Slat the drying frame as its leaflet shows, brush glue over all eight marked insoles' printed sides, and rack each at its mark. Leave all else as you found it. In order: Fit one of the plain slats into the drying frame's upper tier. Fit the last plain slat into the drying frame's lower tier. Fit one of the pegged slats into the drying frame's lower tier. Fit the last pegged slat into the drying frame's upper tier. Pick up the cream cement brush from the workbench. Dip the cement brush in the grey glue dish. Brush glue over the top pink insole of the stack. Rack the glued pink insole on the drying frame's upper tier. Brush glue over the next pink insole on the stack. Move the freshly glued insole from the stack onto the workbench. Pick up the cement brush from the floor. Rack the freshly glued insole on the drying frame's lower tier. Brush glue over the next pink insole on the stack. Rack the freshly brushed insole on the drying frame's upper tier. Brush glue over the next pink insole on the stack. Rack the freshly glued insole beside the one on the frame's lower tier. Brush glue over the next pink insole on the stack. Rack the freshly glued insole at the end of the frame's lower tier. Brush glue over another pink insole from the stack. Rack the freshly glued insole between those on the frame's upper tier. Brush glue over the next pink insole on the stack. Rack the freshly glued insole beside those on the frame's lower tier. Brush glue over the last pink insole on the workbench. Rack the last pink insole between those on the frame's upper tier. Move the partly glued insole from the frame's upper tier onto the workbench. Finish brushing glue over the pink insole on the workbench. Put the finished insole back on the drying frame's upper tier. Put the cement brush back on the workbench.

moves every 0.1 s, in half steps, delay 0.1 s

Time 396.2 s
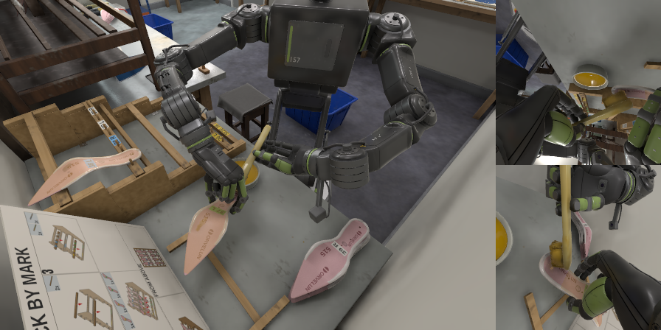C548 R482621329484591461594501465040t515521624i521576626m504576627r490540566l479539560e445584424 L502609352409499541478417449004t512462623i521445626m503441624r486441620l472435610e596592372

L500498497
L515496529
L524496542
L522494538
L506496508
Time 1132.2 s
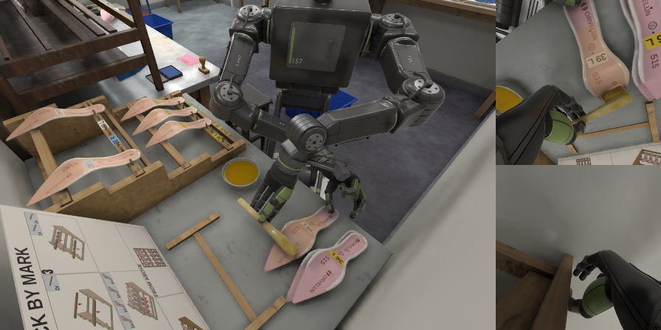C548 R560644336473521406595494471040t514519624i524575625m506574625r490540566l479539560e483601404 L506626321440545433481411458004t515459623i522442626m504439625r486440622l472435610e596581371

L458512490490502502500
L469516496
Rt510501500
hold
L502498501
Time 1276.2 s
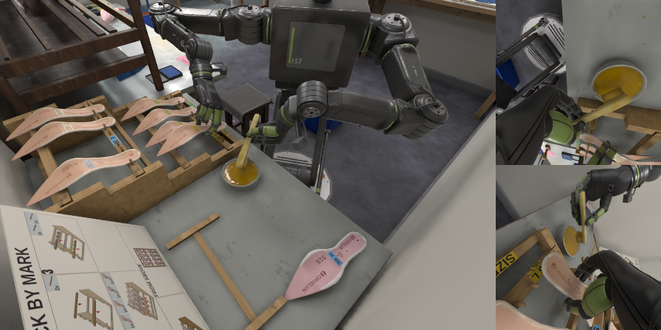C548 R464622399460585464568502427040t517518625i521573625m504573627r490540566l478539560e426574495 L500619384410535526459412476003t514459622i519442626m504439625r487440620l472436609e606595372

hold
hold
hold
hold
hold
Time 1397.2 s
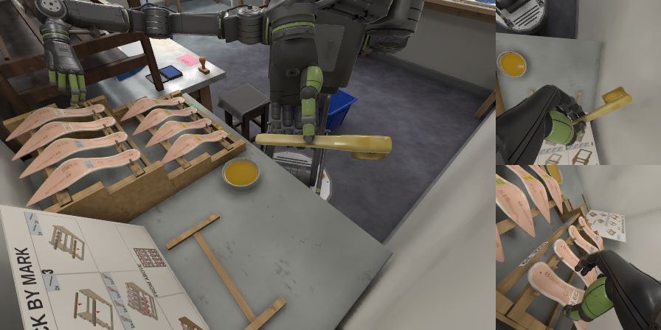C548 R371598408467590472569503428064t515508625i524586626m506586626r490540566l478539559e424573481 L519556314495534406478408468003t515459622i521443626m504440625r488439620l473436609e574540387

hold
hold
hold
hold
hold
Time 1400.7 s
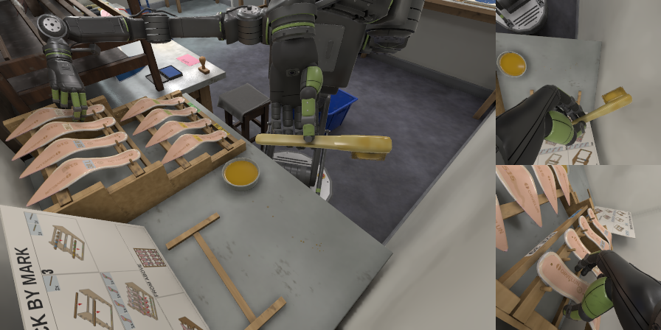C548 R368610405466590471570504429060t515510625i523584626m506584626r490540566l478539559e424575477 L519557314495534406478408468003t515459622i521443626m504440625r488439620l473436609e574540387

Ri498489500m498490500
Rt501507499i499495500m500494500
Rt502509498i500494499m500491499
Rt502510498i500491498m500489498
Ri500490498
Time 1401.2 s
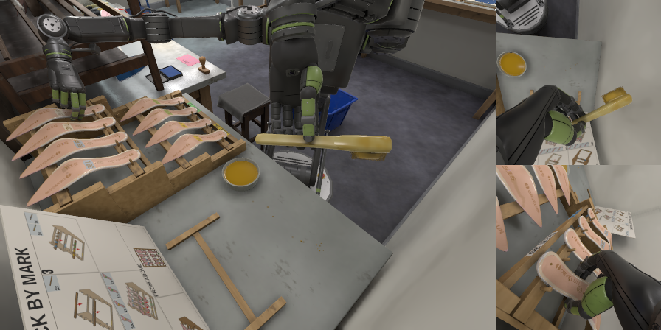C548 R368610405466590471570504429043t517516625i521574625m504575626r490540566l478539559e424575477 L519557314495534406478408468003t515459622i521443626m504440625r488439620l473436609e574540387

Rt500511498i499489497m500492498
Rt499512498i499489498m501494498
Rt499513498m501495499
hold
hold
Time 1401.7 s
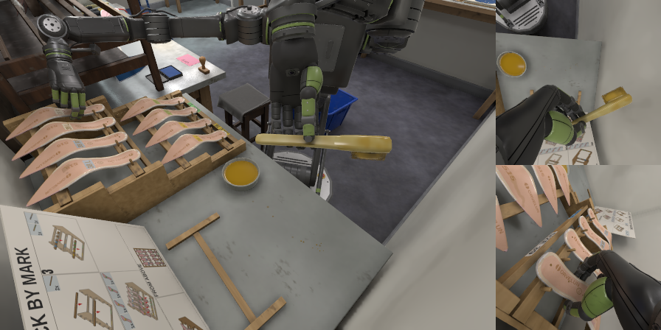C548 R368610405466590471570504429043t517514624i521571625m504573626r490540566l478539559e424575477 L519556314495534406478408468003t515459622i521443626m504440625r488439620l473436609e574540387

hold
Ri501502500m500500499
Ri501503501m499500499
Ri501504501m499499498
Ri501500500m499495497
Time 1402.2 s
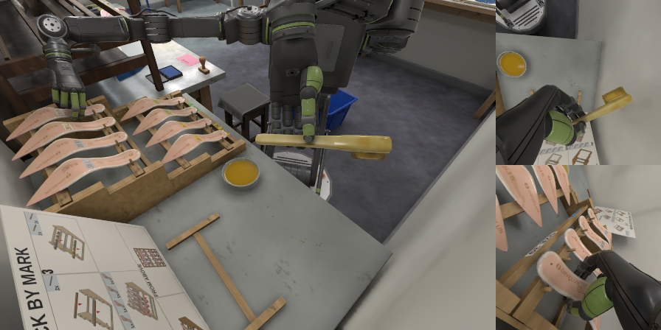C548 R368610405466590472570504429044t516518624i522576626m503577626r490540566l478539559e424575477 L519556314495534406478408468003t515459622i521443626m504440625r488439620l473436609e574540387

Ri500495500m500490497
Ri500493499
hold
hold
hold
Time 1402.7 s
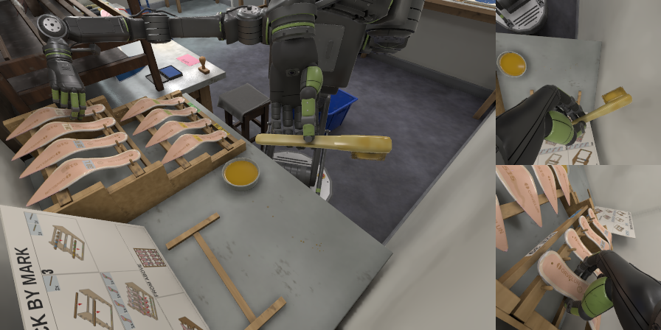C548 R368610405466590472570504429043t517517624i522574626m503575625r490540566l478539559e424575477 L519557314495534406478408468003t515459622i521443626m504440625r488439620l473436609e574540387

hold
R504490501
R504484501
R504478501
R503476503
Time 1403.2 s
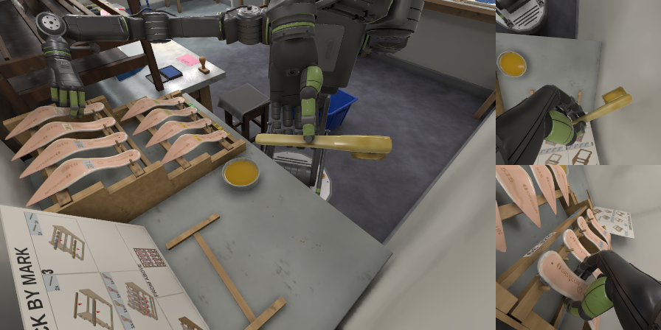C548 R368607405466590471570504429043t517517624i522574626m503575625r490540566l478539559e424575476 L519556314495534406478408468003t515459622i521443626m504440625r488439620l473436609e574540387

R503484503
hold
hold
hold
hold
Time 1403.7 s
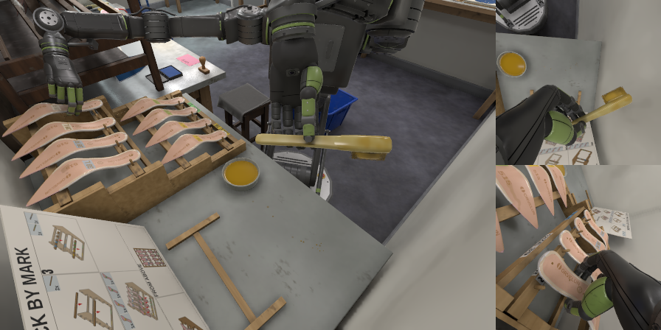C548 R368606405466590471570504429043t517517624i522574626m503575625r490540566l478539559e424574476 L519556314495534406478408468003t515459622i521443626m504440625r488439620l473436609e574540387

hold
hold
hold
hold
R504492501
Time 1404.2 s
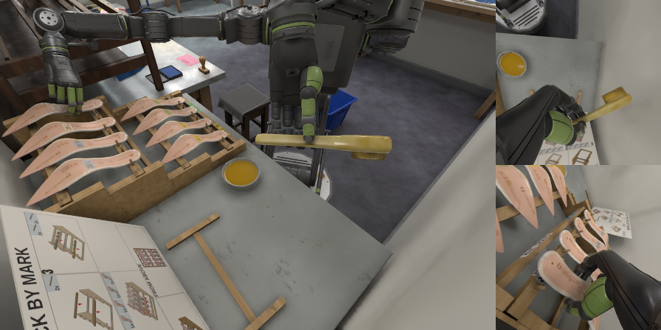C548 R368606405466590472570504429043t517517624i522574626m503575625r490540566l478539559e424574476 L519556314495534406478408468003t515459622i521443626m504440625r488439620l473436609e574540387

R506468502
R511442499e502480486
R529426488e502474494
R548424475e501482498
R571446461
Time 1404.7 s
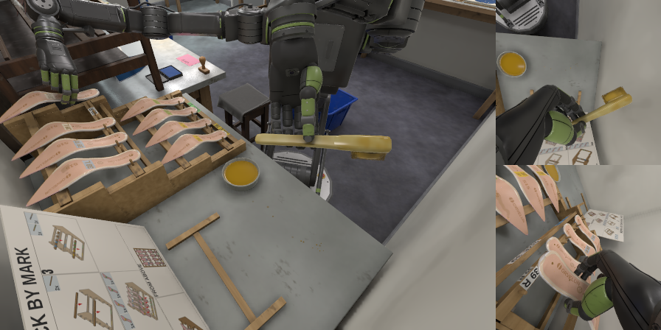C548 R373591402466590472570504428043t517517624i522574626m503575625r490540566l478539559e424570475 L519556314495534406478408468003t515459622i521443626m504440625r488439620l473436609e574540387

R589476447
R595490443
R598492442
R598490442
R598490442
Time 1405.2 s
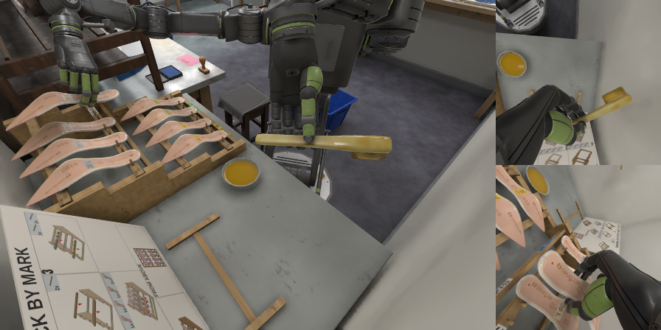C548 R398588387465589472569505428043t517517624i522574626m503575625r490540566l478539559e424572477 L519557314495534406478408468003t515459622i521443626m504440625r488439620l473436609e574540387

R598490442
R595490443498498499500
R595490443e503494460
R595490443e504492456
R597490444e507492450
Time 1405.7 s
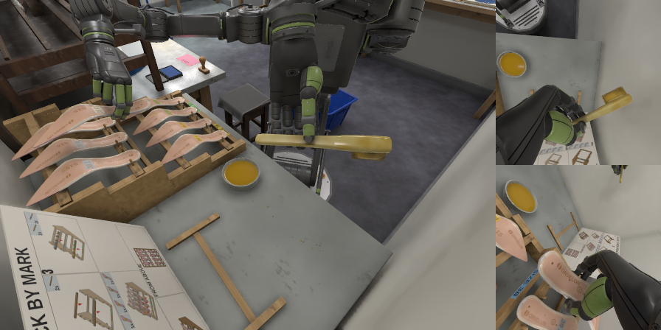C548 R423586370465589471570504428043t517517624i522574626m503575625r490540566l478539559e424571467 L519556314495534406478408468003t515459622i521443626m504440625r488439620l473436609e574540387

R600496444501500498500e510490443
R599504451
R602514456498500499500
R602528465
R602538472498502499500
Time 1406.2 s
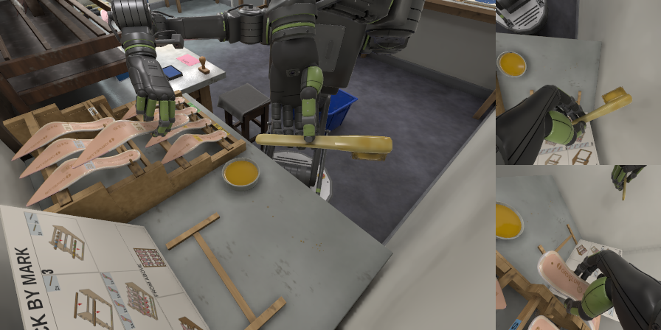C548 R451590357466590472570504428043t517517624i522574626m503575625r490540566l478539559e428570452 L519556314495534406478408468003t515459622i521443626m504440625r488439620l473436609e573540387

R599542475
R600544476
R599544478
R599546478500502497500e525508447
R599544478
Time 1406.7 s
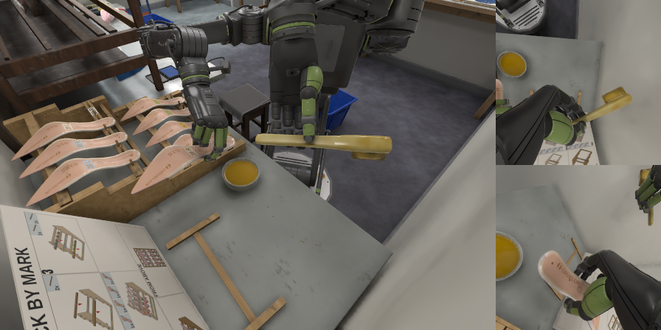C548 R477603350467590472568503427043t517517624i522574626m503575625r490540566l478539559e433573439 L519556314495534406478408468003t515459622i521443626m504440625r488439620l473436609e573540387

R599544478
R599546478
R599544478500502500500
R597544474
R599542469e560516438
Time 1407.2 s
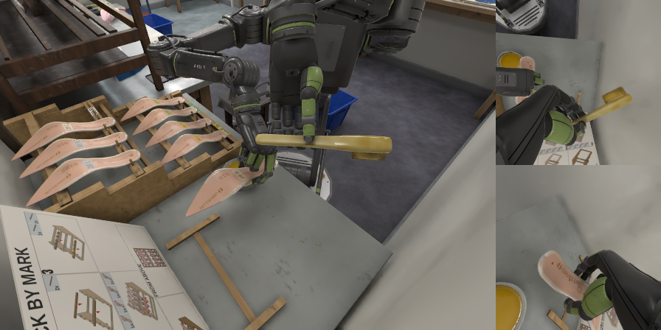C548 R504616343467590473567502426043t517517624i522574626m503575625r490540566l478539559e446578421 L519557314495534406478408468003t515459622i521443626m504440625r488439620l473436609e573540387

R597542465498500499500
R595540461
R595540458
R593540457
R584542462
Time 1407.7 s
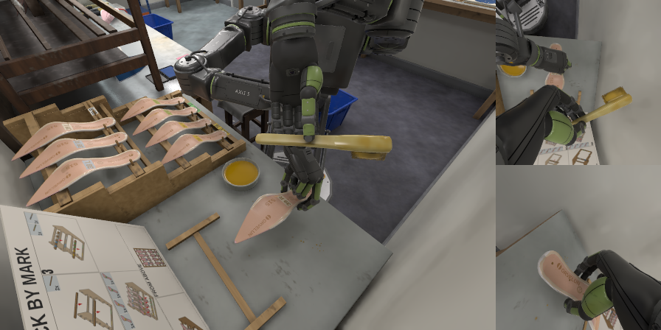C548 R530628332467590472567502426043t517517624i522574626m503575625r490540566l478539559e467584406 L519556314495534406478408468003t515459622i521443626m504440625r488439620l473436609e573541388

R570546465
R545550476e553522482 L502498504
R520550486
R507538492
R501528498
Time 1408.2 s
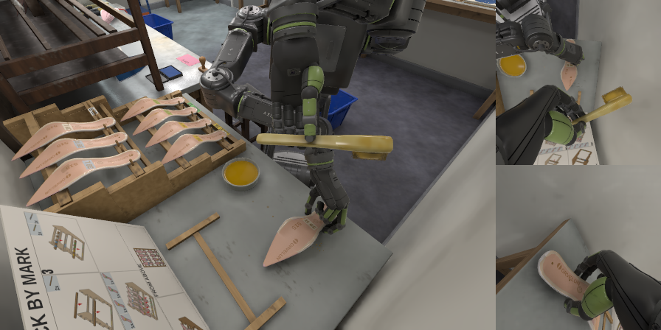C548 R541641326467590472567502426043t517517624i522574626m503575625r490540566l478539559e480590402 L519557314495534406478408468003t515459622i521443626m504440625r488439620l473436609e573540387

R500512500
hold
hold
hold
hold
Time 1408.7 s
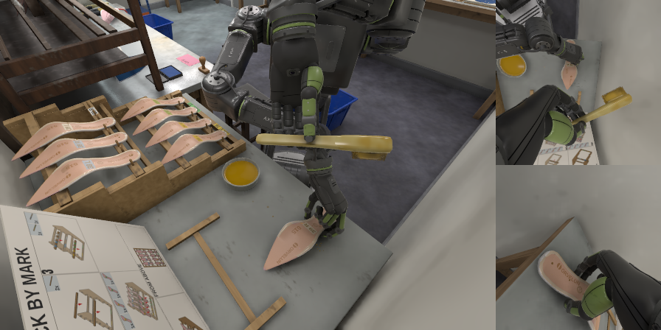C548 R541643326467590472567501426043t517517624i522574626m503575625r490540566l478539559e480591402 L519557314495534406478408468003t515459622i521443626m504440625r488439620l473436609e573540387

hold
R499498502
hold
R499498502
hold
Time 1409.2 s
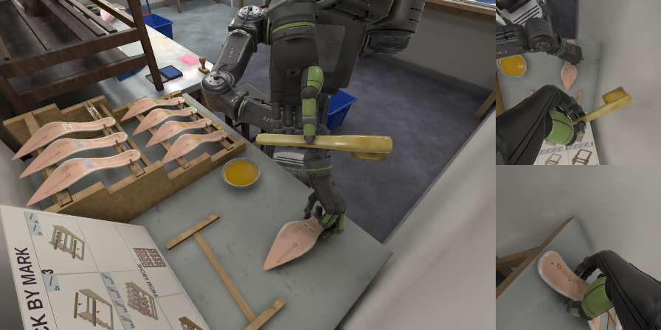C548 R541643326467590472567501426043t517517624i522574626m503575625r490540566l478539559e480591402 L519557314495534406478408468003t515459622i521443626m504440625r488439620l473436609e573540387

hold
hold
hold
hold
hold
